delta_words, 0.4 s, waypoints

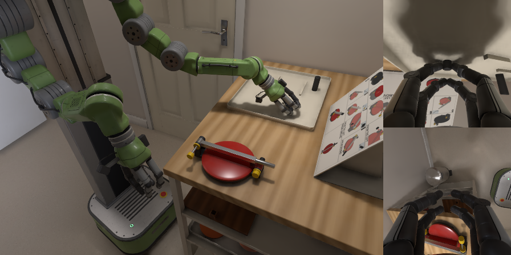R -152 547 418, 27 94 -22, -73 34 59, 14, tips 18 -15 147, 18 15 146, -18 14 147, -18 -15 147. L 375 639 859, 72 67 -18, 24 0 97, 14, tips 19 15 147, 18 -15 146, -18 -6 146, -18 6 146. Base. Camera 671, -5 64 77, 100 7 0

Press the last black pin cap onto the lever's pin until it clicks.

R right 0 close 1t500500500i500500500m500500500r500500500 L up 55 close 14t500496499i500507498m500506498r500494498 B500500500
